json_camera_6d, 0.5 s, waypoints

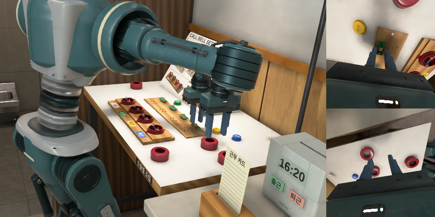R 157 70 1087, -7 92 37, -90 10 -41, 42. L 123 39 1353, -7 92 38, -91 10 -41, 22. Base. Camera 575, 7 -93 -37
{"right": {"position": [0.157, 0.070, 1.087], "rotation": [0.421, 0.367, -0.830, -0.905, 0.101, -0.414], "gripper": 0.042}, "left": {"position": [0.123, 0.039, 1.353], "rotation": [0.415, 0.370, -0.831, -0.907, 0.098, -0.410], "gripper": 0.022}, "base": [0.000, 0.000, 0.000]}

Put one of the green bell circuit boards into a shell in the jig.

{"right": {"position": [0.157, 0.070, 1.087], "rotation": [0.421, 0.367, -0.830, -0.905, 0.101, -0.414], "gripper": 0.042}, "left": {"position": [0.122, 0.054, 1.359], "rotation": [0.424, 0.369, -0.827, -0.903, 0.101, -0.418], "gripper": 0.008}, "base": [0.000, 0.000, 0.000]}
